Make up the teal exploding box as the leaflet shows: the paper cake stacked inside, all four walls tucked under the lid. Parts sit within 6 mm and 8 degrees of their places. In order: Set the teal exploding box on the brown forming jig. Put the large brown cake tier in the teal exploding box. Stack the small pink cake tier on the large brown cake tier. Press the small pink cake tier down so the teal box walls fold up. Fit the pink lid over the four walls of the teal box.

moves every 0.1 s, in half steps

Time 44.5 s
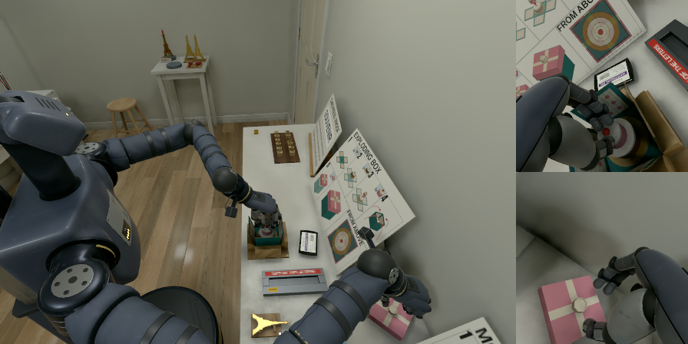C540 R583668320501600500600499502038t515520625i524573626m506573625r490540566l479539560e494623271 L504668382504600500400504498010t514466623i523441624m506440624r490460564l478460557e441621455

L504532502i500501500r500500497l501499498
L502526501t501497500r500500497l501499498
L500518500l500500498
L498510499r500499498l500500498
L500506500
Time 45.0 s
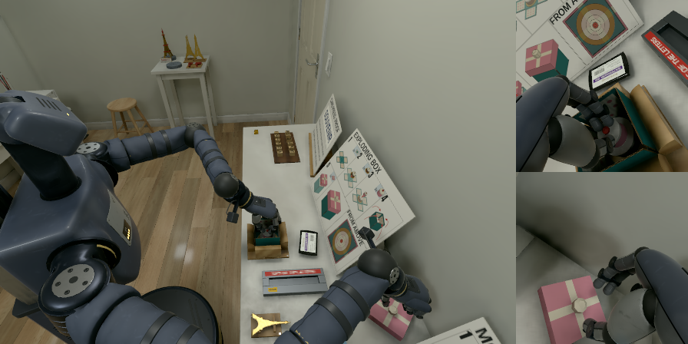C540 R583668320500600500600500502038t515520625i524573626m506573625r490540566l479539560e494623271 L504673382504600500400504498008t515465623i523442624m506440624r490460560l479460554e441625455

hold
Lt501499500r499499499
R502504501 Lt501500500i500499501m500500501r499499500
R508520502 Ll500500501
R512536504499498502500 Lt501501500i500498501m500499501r500500501
R507546504 Li501499500m500500501r500500502l500501502
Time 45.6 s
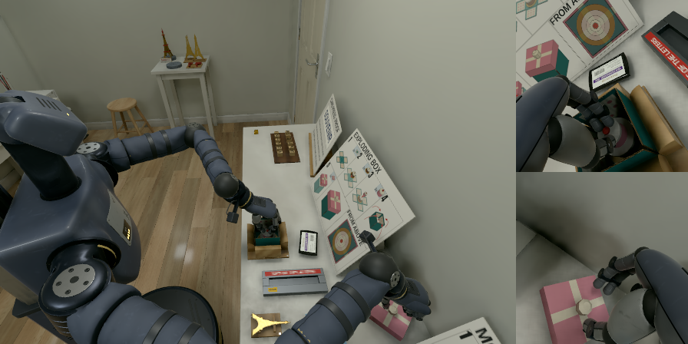C540 R584674321500600500600500502038t515520625i524573626m506573625r490540566l479539560e494625273 L504673382504600500400504498009t515465624i523442625m506440624r490459560l478460555e441625455

R504546502t500506500i500495500m500496500 Lr500500502
R502536501i500494500m500495500 Lr500500502l501501502
R500526500t500506500i500494500m500495500 Lr500500502
R500512500t500505500i500494500m500495500 Li500499501
Rt500505500i500494500m500495500 Ll500500501
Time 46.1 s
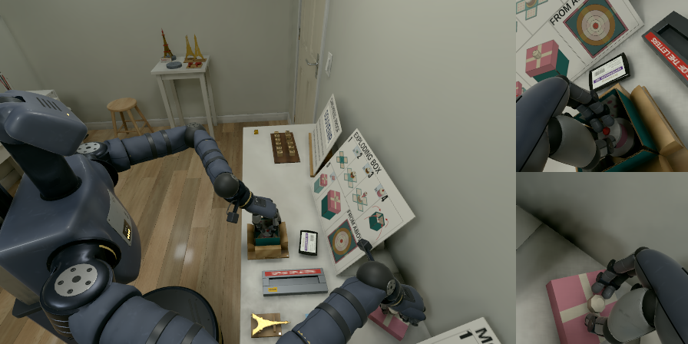C540 R585681320500600500600500502023t516528625i524565626m506566625r490540566l479539560e494628274 L504673382504600500400504498009t515466624i524442625m506441625r490459563l479461557e441625455

Rt500505500i500494500m500495500 Lt500501501i500497501m500498501r500500501
R500502500t499505500i500493500m500495500 Lt500502501m500497501r500500502l500500502
Rt500499500i500498500m500495500 Li500496501r500500502
Ri500499499m500495500 Li500496501m500497501
Rm500494500 Li500496501r500501501
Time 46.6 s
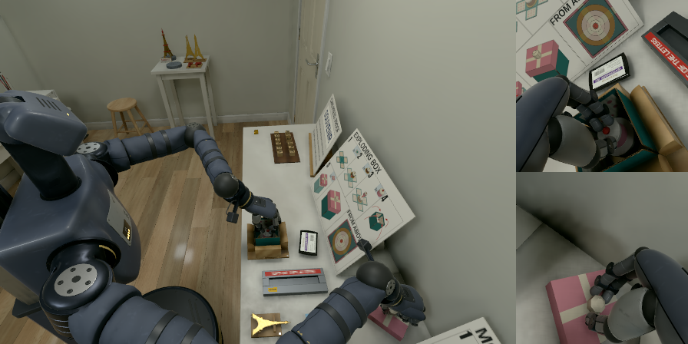C540 R585681320500600500600500502018t515528625i524561626m506559626r490540566l479539560e494628273 L504673382504600500400504498012t515467624i523440625m506440625r490459565l478461559e441625455

Rt500507498i500495499m500499499 Lm501497501
R500490500t500512498i499493499m500499499r500500497l500500498 L499494502t499502500i501496501
R502466501t500510498i499495499m500500499l501500497 L500476500t500501500e502478501
R502438501m500498499r500500497 L503452504i501499500m500499500
R499418502t501507498r500500497l501501497 L503434508i500502500m499501500
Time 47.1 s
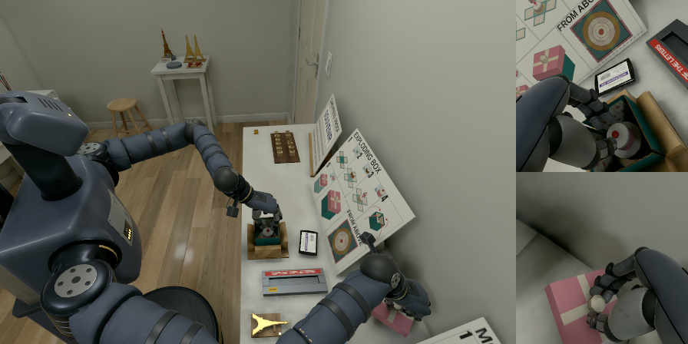C540 R585672321500600500600500502015t514530625i524561626m506560626r490540563l479539557e494626273 L504666383504600500400504498016t515468624i524437626m507437626r490460566l478461559e441621455

R487412500 L509440530l500500501
R471418498 L524464562
R446442499t502508498i499494498r500501498l500500499 L533482583499498502500i500501499
R416472501m500497498 L537488589
R397490498t502509498r500501498l500501498 L535490588499500502500e471494534
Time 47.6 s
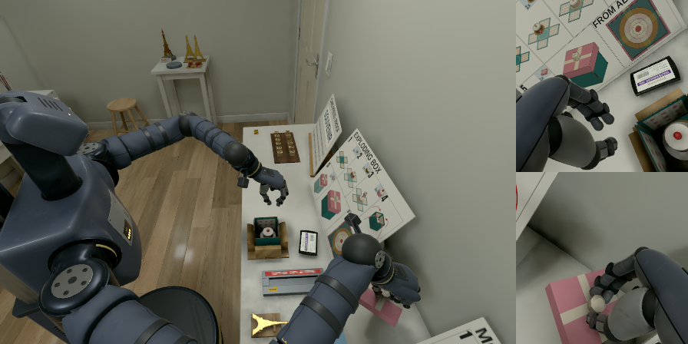C540 R570656320500600499600500502015t515530625i524560626m506560625r490541560l479540554e490619264 L512658402502600499400502497014t515468624i524439625m506438626r490460566l478461560e435617463

R391498497502500501500r500501498 L535492588e473494531
R392500499 L534492590502500501500e473494526
R393504505501498503500i499494498r500501499l500500499 L536492591501500503500
R395504515501494503500 L536490591
R398504530499488502500 L533492587
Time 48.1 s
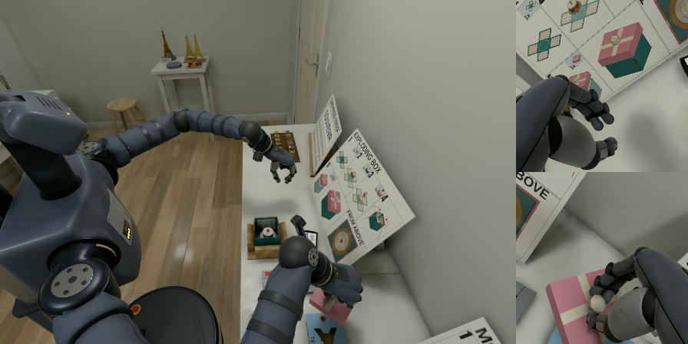C540 R541656322501600500600499505015t515530625i524560626m506560625r490542558l478541552e480619249 L521656427500600499400500497014t515468624i524439625m506438626r490460566l478461560e429616469

R407502548499482502500 L528494576500500500500
R417504567501476503500 L524494558
R432506582501470503500 L515496535
R445506591501468503500
R453504597499466502500e543500552 L501500503
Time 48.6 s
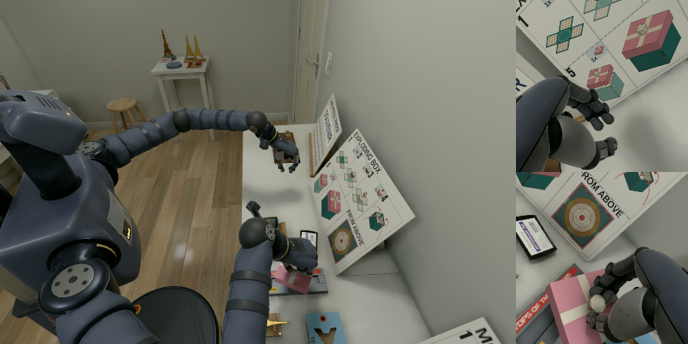C540 R521657342500600500595500531015t515530625i524560626m506560625r490542558l478541552e483620253 L525655438500600499400500497014t515468624i524439625m506438626r490460566l478461560e427616470

R457504599500464500500
R457504599502464501500
R458506598502464501500
R459504598500464500500
R460504597500466500500
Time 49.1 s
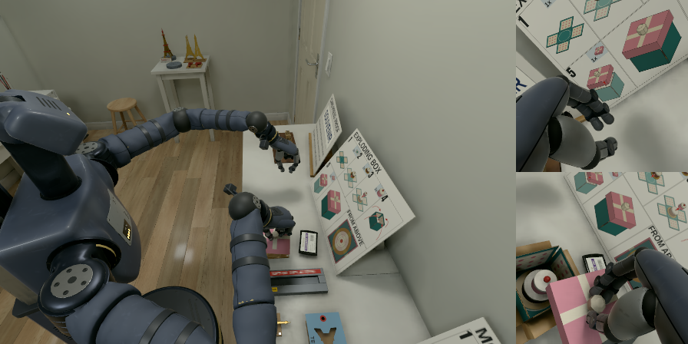C540 R509658370500600500579500561015t515530625i524560626m506560625r490542558l478541552e494621272 L525655438500600499400500497014t515468624i524439625m506438626r490460566l478461560e427616470

R464502585502470501500
R472502566502476501500
R481502540503484499500
R492500516
R499498502500500500500
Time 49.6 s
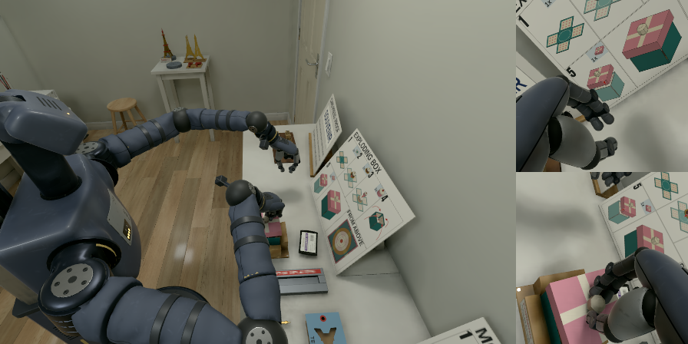C540 R504659382500600500569500573015t515530625i524560626m506560625r490542558l478541552e498622284 L525655438500600499400500497014t515468624i524439625m506438626r490460566l478461560e427616470

hold
R500500500
R500502500502502501500t503509498i498493498m500498500r500501499
R502504501504504502500
R504506500504504505500t502508498
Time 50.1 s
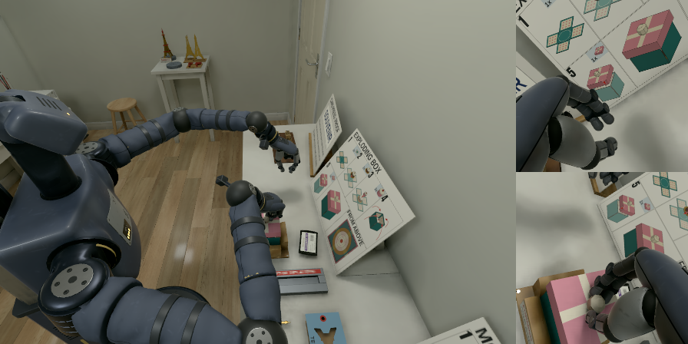C540 R504659382499600502570500571015t516530625i524560626m506560625r490543557l478541552e498622284 L525655438500600499400500497014t515468624i524439625m506438626r490460566l478461560e427616470

R504508502504504505500t501507498i499494498m500499499r500499501
R502508501503504504500l501500501
R500510500
R500510500m500499500r499500501
R500510500
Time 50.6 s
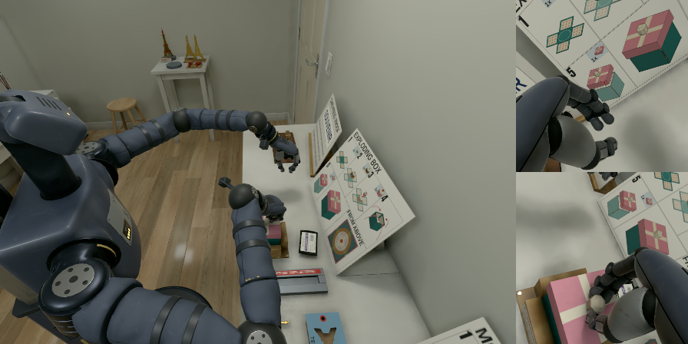C540 R504662383496600503572500570016t515530625i524560626m506560625r490542559l479541553e498624284 L525655438500600499400500497014t515468624i524439625m506438626r490460566l478461560e427616470

R500512500
R500516500
R500518500
R500518500
R500514500
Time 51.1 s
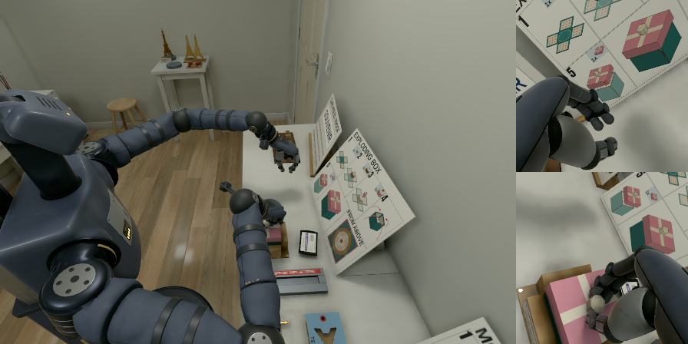C540 R504666383496600503572500570015t515530625i524560626m506560625r490542559l479541553e498626283 L525655438500600499400500497014t515468624i524439625m506438626r490460566l478461560e427616470

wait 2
Rt501506499i499496499
Rt500502500i500499500
Rt500499500i500501500m500501500
Rt500498500i500502500m500502500
Rt500497500i500503500m500504500
Rt500495500i500504500m500505500
Rt500492499i500510499m500511500r500499503l500499502
R500502500t500492499i499511499m500511500r500498503l500500503
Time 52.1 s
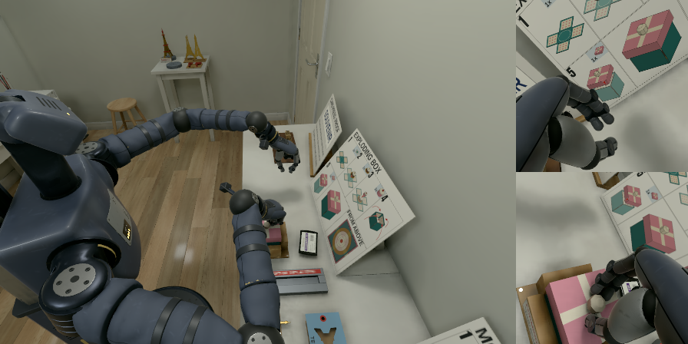C540 R504667383496600503572500570026t515524624i524566625m506566625r490541560l479541554e498627283 L525655438500600499400500497014t515468624i524439625m506438626r490460566l478461560e427616470

Ri499508500m500509501r500498504l500500503
Rt500501500i500501500m500506501r500499503l500500503
Ri500498500
Rt500504501i500497500r500500502
hold
Rm500502501r500501502l501499501
Rt500503499i500499500m500500501r500501501
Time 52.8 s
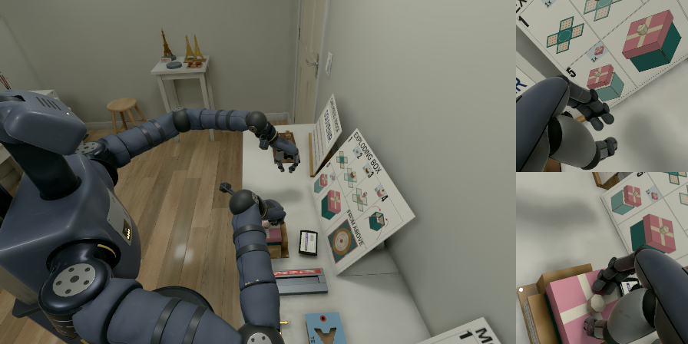C540 R504667383497600503572500570034t515523625i524570625m506574625r490540566l478540559e498627283 L525655438500600499400500497014t515468624i524439625m506438626r490460566l478461560e427616470

Rt500508498i500497499m500496499r500501498l501500499
R500500500r500500497l501500497
R500484500t500497500i500501500m500497500r500500501l500500501
R500464500t500494501r500500502l500500502
R496448500m500500501l500500502
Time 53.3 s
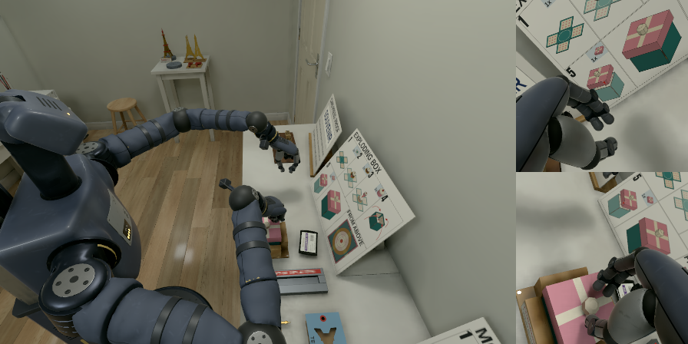C540 R504662383496600503572500570031t515524624i524570625m506570625r490540566l479540559e498625283 L525655438500600499400500497014t515468624i524439625m506438626r490460566l478461560e427616470

R490440502t500498501
R484428501
R478422500
R479434500
R487454500
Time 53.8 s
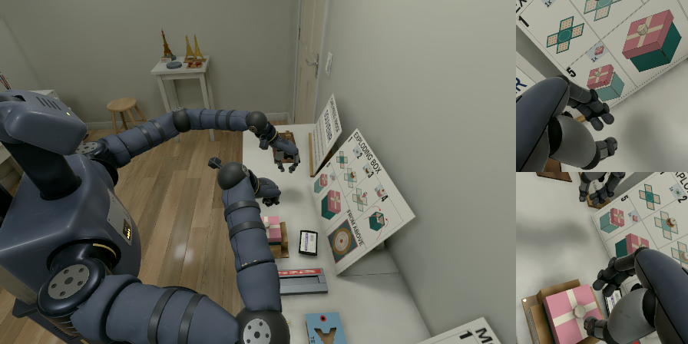C540 R500643383497600503572500570032t515523625i524570625m506570625r490540566l479540559e499616286 L525655438500600499400500497014t515468624i524439625m506438626r490460566l478461560e427616470

R494476499
hold
hold
hold
hold
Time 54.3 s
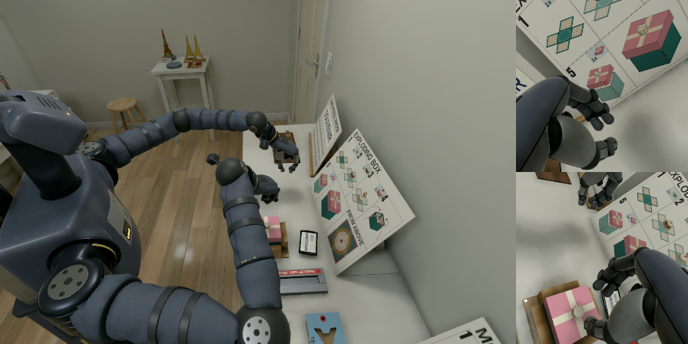C540 R499641382496600503572500570032t515523625i524570625m506570625r490540566l479540559e499614286 L525655438500600499400500497014t515468624i524439625m506438626r490460566l478461560e427616470

hold
hold
hold
hold
hold
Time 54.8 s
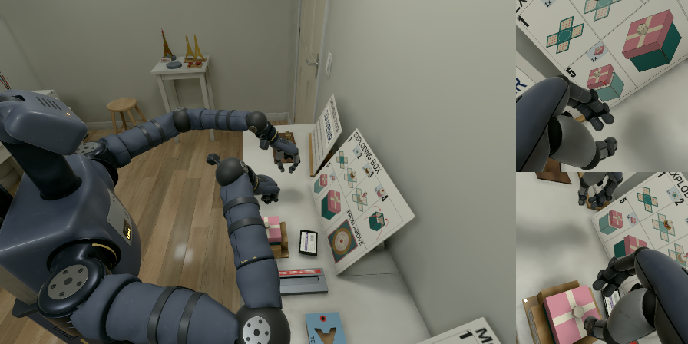C540 R499642382496600503572500570032t515523625i524570625m506570625r490540566l479540559e499614286 L525655438500600499400500497014t515468624i524439625m506438626r490460566l478461560e427616470

done
